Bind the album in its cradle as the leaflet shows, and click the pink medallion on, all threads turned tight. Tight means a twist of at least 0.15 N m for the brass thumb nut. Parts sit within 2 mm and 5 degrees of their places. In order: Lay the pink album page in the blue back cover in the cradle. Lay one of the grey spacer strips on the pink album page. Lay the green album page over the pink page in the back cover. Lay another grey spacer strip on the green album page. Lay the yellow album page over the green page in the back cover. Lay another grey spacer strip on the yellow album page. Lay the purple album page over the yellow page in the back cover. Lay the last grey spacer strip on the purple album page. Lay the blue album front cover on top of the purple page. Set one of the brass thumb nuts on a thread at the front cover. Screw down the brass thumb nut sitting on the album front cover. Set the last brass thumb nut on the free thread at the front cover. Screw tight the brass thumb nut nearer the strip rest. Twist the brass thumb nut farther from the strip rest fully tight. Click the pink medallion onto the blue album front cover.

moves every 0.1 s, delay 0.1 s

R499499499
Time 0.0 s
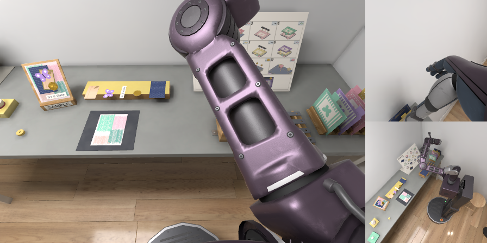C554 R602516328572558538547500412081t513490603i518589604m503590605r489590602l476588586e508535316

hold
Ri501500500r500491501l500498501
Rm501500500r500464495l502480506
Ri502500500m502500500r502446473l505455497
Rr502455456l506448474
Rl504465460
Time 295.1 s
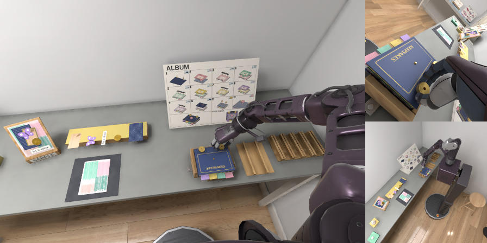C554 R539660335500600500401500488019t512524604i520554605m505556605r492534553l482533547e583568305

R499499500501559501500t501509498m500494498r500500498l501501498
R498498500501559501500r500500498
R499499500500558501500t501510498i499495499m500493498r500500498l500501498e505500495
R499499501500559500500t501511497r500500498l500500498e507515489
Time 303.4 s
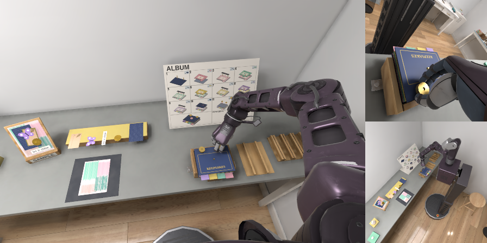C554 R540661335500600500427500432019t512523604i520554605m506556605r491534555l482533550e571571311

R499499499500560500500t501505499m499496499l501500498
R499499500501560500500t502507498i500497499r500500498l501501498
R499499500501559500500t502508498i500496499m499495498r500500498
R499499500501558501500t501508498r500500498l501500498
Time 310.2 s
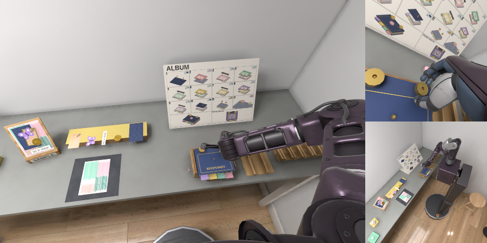C554 R539661335500600500530500595028t513519604i520560606m506559605r492533555l482533549e584575301

R500500500501449501500e523480487
R500500498501443500500e520483487
R499499498500441500500
R499499499500441500500
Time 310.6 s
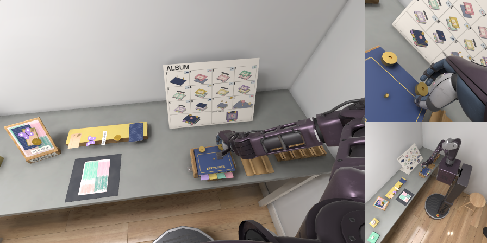C554 R539661335500600500469500595028t513519604i520560606m506559605r491533555l482533550e591569297

R498499500500441500500
R498499500500441500500
R499498500500441500500e482500516
R500499499500442500500e484513510
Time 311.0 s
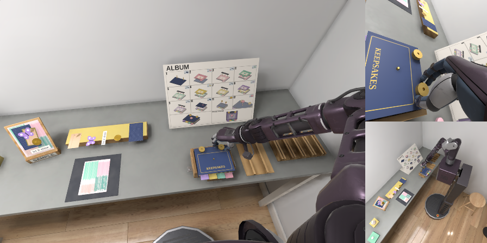C554 R539661335500600501408499540028t513519604i520560606m506559605r491533555l482533550e589563301

R501501497499442499500
R501500497499442499500
R499499499500442500500t500504501i500494500m500496501
R498499499500442500500
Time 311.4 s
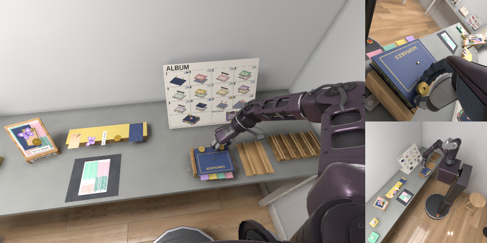C554 R539661335500600501409500459028t513519604i520560606m506559605r491533555l482533550e579568308

R498499499500455500500i500494500m500495500
R498499499500477499500t500503500i500499500m500499500
R499500498500506499500t500505499i499497499m500498499
R500500498500534500500t500508497i499496498m500496498r500500498l500500498
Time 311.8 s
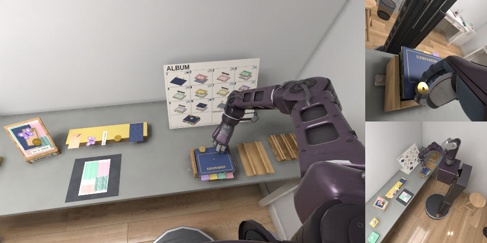C554 R540661335499600500450500413020t513522605i520555606m506555606r491533555l482533550e568571313

R500500498500551500500l501500498
R499499499500558500500t502510498i499494499m499494498r500500497
R498499499500559501500t502510498m499493498l501501498
R498499499500560501500t503511498i499493499r500500498
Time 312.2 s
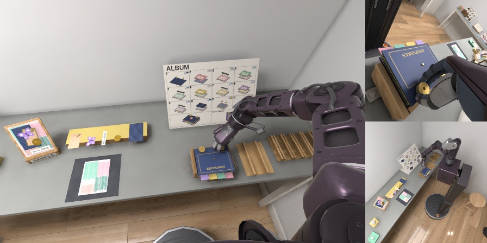C554 R539661335500600500409501458018t512524604i520554605m506555605r491533553l482533548e579569307

R499499500500559501500t502512497r500500498l500500498
R499499500500559501500r500500498l500500498
R499499500500558501500r500500498
R499499500500559501500e506504493
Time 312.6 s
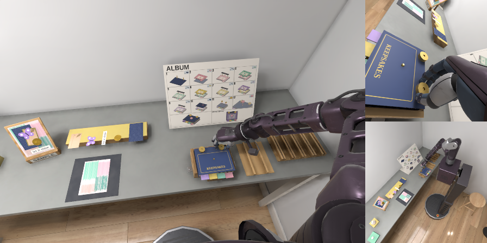C554 R539661335500600500408500540017t512524604i520553606m505554605r491533551l482533546e590565300

R499499500500558500500r500501498l500501498e508518487
R500499499499558499500
R501500499500557499500
R500500500500558499500
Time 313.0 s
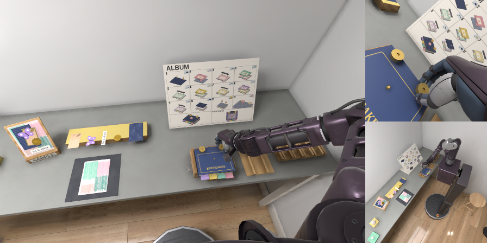C554 R539660335499600500469500595017t512523605i520552606m505554605r492534549l482534544e592569297

R500499500500546499500t501506498i500497499m500497499
R500499500500523499500t499500500i500499500m500499500
R500499500501506499500t500497500i500502500m500502500
Rt500496500i499504500m500504500
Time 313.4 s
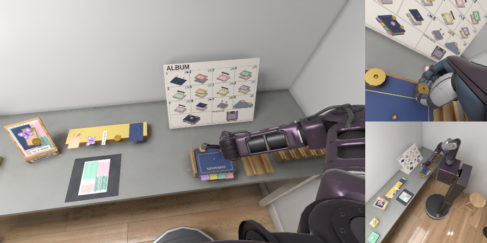C554 R540660335499600499530501595018t512523604i520553606m505555606r492534548l482534543e586576299

Rt500496500i500508500m500506500r500500502l500500501
R499499499t500497500i500507500m500504500r500500503l501498502
Rt501499500i500504500l500499504
Ri500500499
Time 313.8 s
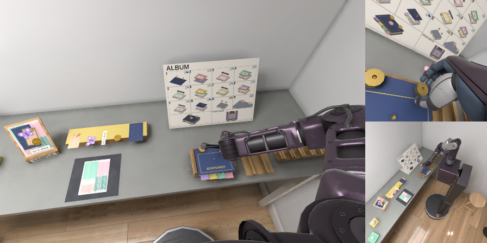C554 R540660335500600500530500595029t512518605i520560606m505560606r492534551l482533545e586576300

Rr500500502l500500502
Rt500501500i500499500l500500501
Rr500500502l500500501
Rr500500502l500500501
Rl501500501
R499500500500488500500r500500502l501500501e505494498
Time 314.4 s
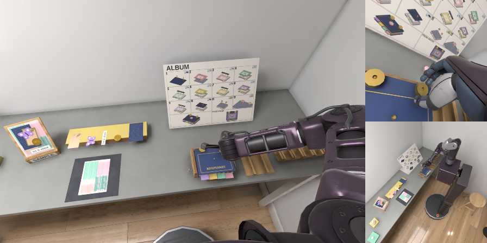C554 R540660335500600500530500595028t513519605i520560605m505560606r492534553l482533548e586576300

R499500500500466500500l500500501
R499500500500449500500l500500501e520480489
R499500499500442500500
R499499498500441500500
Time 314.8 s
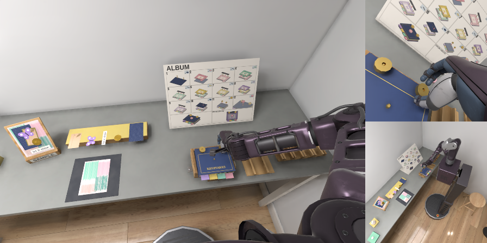C554 R539661335500600500489500599028t513519605i520559606m505560606r492534555l482533549e590572297

R499499499500441500500
R499499500500441501500
R499499500500441501500e483488520
R499498500500442500500
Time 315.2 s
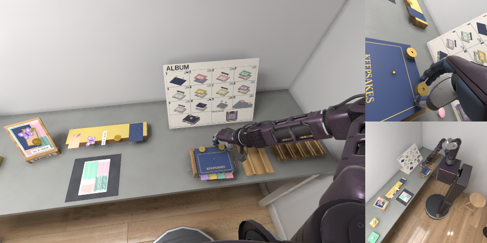C554 R539661335500600500419500558028t513519605i520559606m505560606r492534555l482533550e591564299

R499499499500442499500e481510513
R499499499500442500500
R502501497500441499500
R499500498500441499500t500506500i500494500m500494500
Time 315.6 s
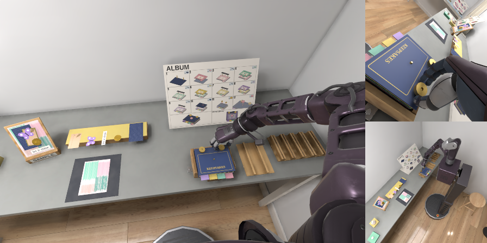C554 R539661335499600501402500479028t513519605i520559606m505560606r492534555l482533550e583567305

R498499499500442499500
R498499500499455500500i500494500m500494500
R498499499499476500500t500502499i500499499m500499499
R499499498500506500500t500506498i499496498m500498498r500500499l500500499
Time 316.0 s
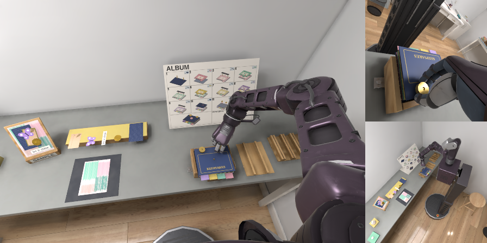C554 R540661335499600500446500416020t513523605i520555606m505555606r492534555l482533550e568571313

R499500498500534500500t501511497i499494498m500497498r500500497l500500498
R499500499500552500500l501500498
R499499499500558500500t502511497m500496499l501501498
R499499499500559500500i499494498r500500498l501501498
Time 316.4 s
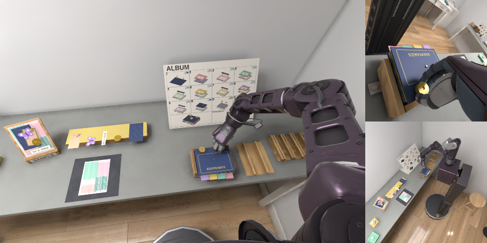C554 R539661335500600500420500440018t512524604i520555605m505554604r492534553l482533548e575570310

R498499499500559500500m500495498r500500498
R498499499500559500500i499493498r500500498l500500498
R498499499500559501500
R498499500500559501500t503511497i499494499m500496499r500500498l500500498
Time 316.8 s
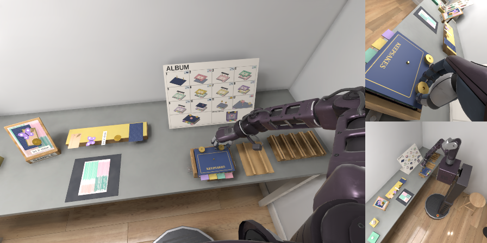C554 R539661335500600500402500519017t512524604i520554605m505553604r492534551l482534546e588566301

R498499500501559500500e508502492
R499499499500558500500e508518487
R500499498499558499500t504513497i499496499m500497499r500501498l500501499
R500499499499558499500
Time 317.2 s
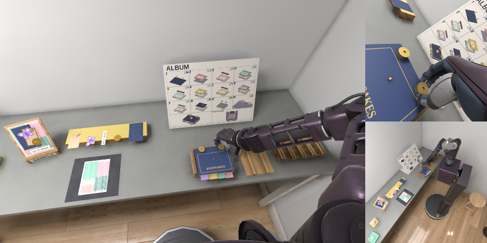C554 R539661335499600500449499586018t512523604i520553605m505553605r492534549l482534544e592566298

R499500500500558499500
R498500499500546500500t501506498i500497499m500498499
R498499499501523500500t499500500i500499500m500499500r500499501l500499501
Rt499497500i500501500m500502500
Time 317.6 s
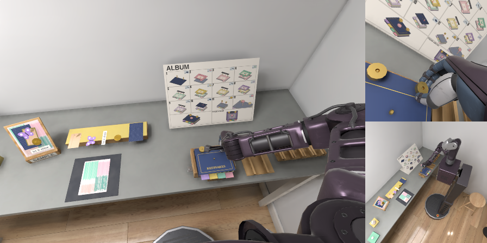C554 R540661335499600500525501597018t513524604i520555606m505554605r492535548l482535543e587575299

R499499500500501499500t500496500i500504500m500504500
hold
R498499499500500500500i500504500m500503500r500500501
Rm500502500r500500502l501499503
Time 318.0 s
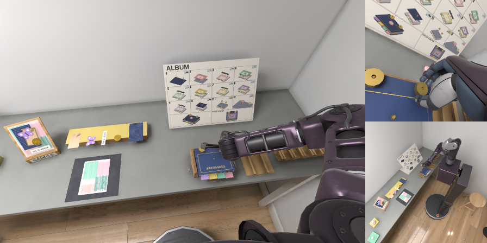C554 R540660335500600500530500595025t512520604i520558605m505557605r492534549l482534544e585576300

Rr500501504
Rm500501500r500500504
Rr500500503
Rt501500500l500500501
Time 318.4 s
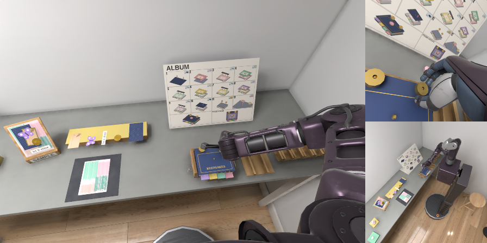C554 R539660335500600500530500595027t512519604i520560606m505559605r492534552l482533547e585576300

Rr500500502l500500501
Rl500500501
R499500500500488500500l500500502
R499500500500465500500e515484493
R500500500500449500500
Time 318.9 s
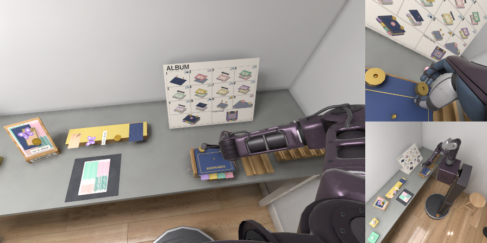C554 R539660335500600500524500597028t513519604i520560606m505559605r492534555l482533549e586576299

R500499499500443500500
R499499498500441500500
R499499499500441500500
R498499500500441501500
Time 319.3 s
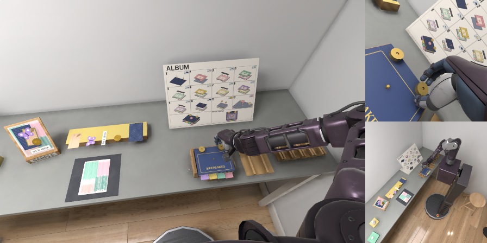C554 R539661335500600500441500581028t513519604i520560606m505559605r492534555l482533550e592566297

R498499500500442501500e482488520
R499499500500442500500e480499518
R500499499500441499500e480511515
R501500498500441499500
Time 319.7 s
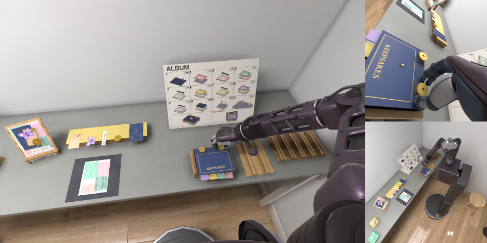C554 R539661335499600501402499520028t513519604i520560606m505559605r492534555l482533550e587564303

R501500498499442499500
R499499498499442500500t500504500i500494499m500496500
R497499499499442500500
R498499499500454500500t500504500i500494500m500496500
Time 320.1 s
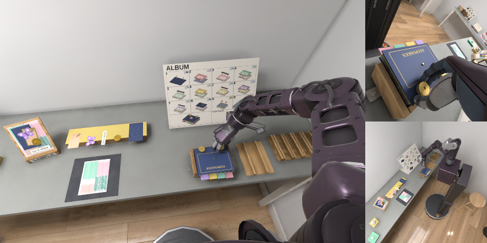C554 R540661335500600500420500440026t513520604i520559605m505559605r492534555l482533550e574568310

R498499499500477500500t500504500m500501500
R499500498500506500500t500501500i500501500m501500500
R499501498500534500500t500505499i499499499m500498499r500500499l500500499e527502486
R499501498500552500500t500507498i499497499m500496499r500500497l500500498
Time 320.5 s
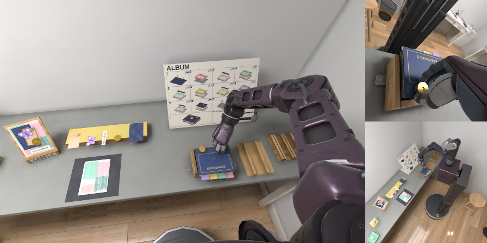C554 R540660335500600500446500416020t513523605i520555606m505557605r492534555l482533550e568570313

R499499499500558500500t501508498l501500498
R499499499500559500500t502508498i499496499m500495499l501500498
R498499499500559500500t504509498m500494498r500500498l501500498
R498499500500560500500i499495499r500500498
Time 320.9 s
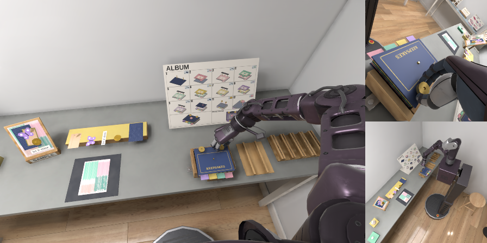C554 R539661335500600500403500477019t511524604i520555605m505556605r492534553l483533548e583569305

R498499500500559501500t506510498r500500498l500500498
R498498499501560501500m499497499r500500498l500500498
R498498499501559501500t506510497r499500498e505500495
R498499499500559500500e507515489
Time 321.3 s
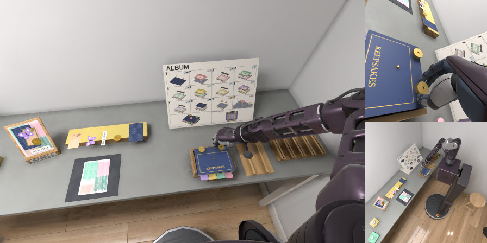C554 R539661335500600500418500558017t510524604i520554605m506554604r492534550l483533545e589563301

R500500498499558499500t508511497m500498499r500501498l500501499
R499500498499558499500
R498499499500559500500i498495498r500501499l500501499
R498499499500547500500t504505499i499497499m500499500
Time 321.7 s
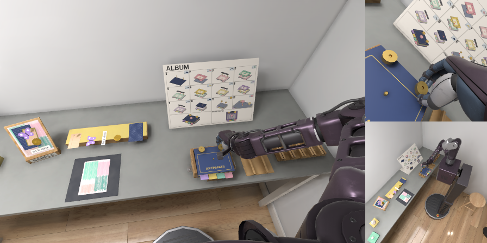C554 R539661335500600500488500599018t509524604i521555605m505553604r492534548l482534544e589570299

R499499499500524499500t497500500i501500500m499500500r500499501l500499501
R499499500500507499500t498497500i501502500m500502500r500499501l500499501
Rt499495500i500504500m500504500
hold
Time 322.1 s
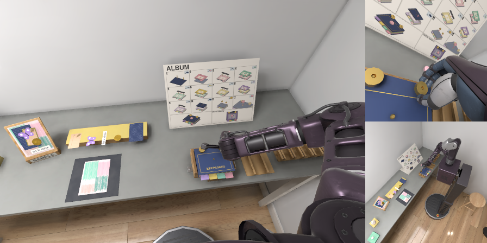C554 R540661335500600500530500595019t509523604i521555605m504554604r492534549l482533544e585575300

Rt501498500i500504500r500500501l500500501
Rt502499500i500502500m500502500r500500503l500500503
Rt503500500
Rm500501501l501499502
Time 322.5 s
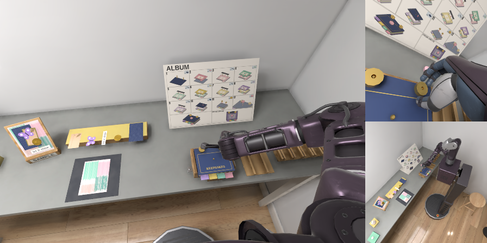C554 R540661335500600500530500595027t509520604i521560605m505558604r492533550l482533545e585575301

Rt502499501r500500502l501499502
Rm500501501l500500501
Rr500500502l500501502
Rr500500502l500500501
R498500499500489500500l500500501
R497500499501468500500l500500501
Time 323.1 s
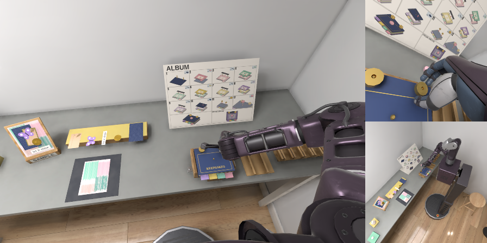C554 R540661335500600500530500595029t512519605i520560605m505560606r492533554l482533549e585575301

R497499498501452501500r500500501e520482489
R499499498500446500500
R499499498500446500500
R499500498500445500500
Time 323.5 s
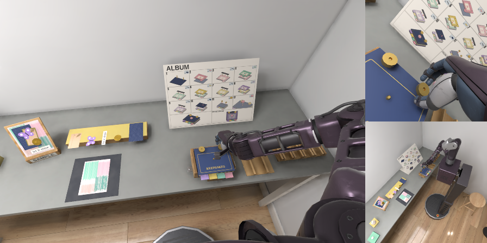C554 R539661335500600500473500596029t512519605i520560605m505560606r492533555l482533550e591570297

R500499498500445500500
R500499499500445500500
R500499500500446500500e484495517
R499499500500445500500e483506514
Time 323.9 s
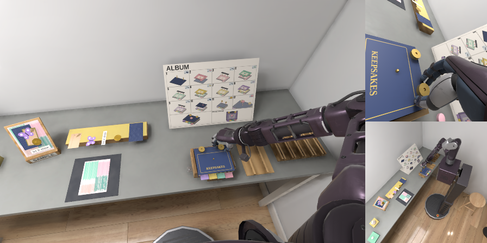C554 R539661335500600501413500549029t512519605i520560605m505560606r492533555l482533550e590563300

R501500498499446499500
R501500498499447499500e477514513
R500500499500446500500t500506500i499495500m500494500
R500500499500446500500
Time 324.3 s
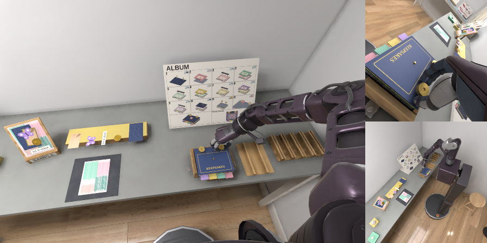C554 R539661335500600501404500473029t512519605i520560605m505560606r492533555l482533550e582567306

R499499499499458500500t500506500i500495500
R498499498499478499500t500501500i500495500m500499500
R499500498500507499500t501508498i500497499m500496498r500501499l500500499
R499500497500535500500t501516495i499494498m500493497r500500498l501500498
